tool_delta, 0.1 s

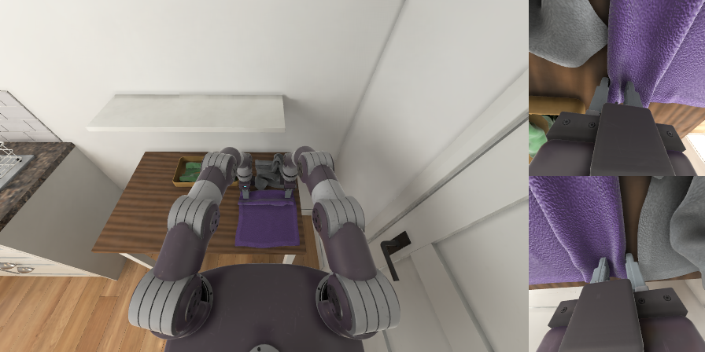R 118 828 537, 0 100 -8, 0 8 100, 32. L -91 828 532, -1 100 -10, -1 -10 -100, 31. Base. Head 0 52. Camera 845, 0 79 61, 100 0 0

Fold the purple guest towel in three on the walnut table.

R500500502499500500497 L500500502501500500497 B500500500
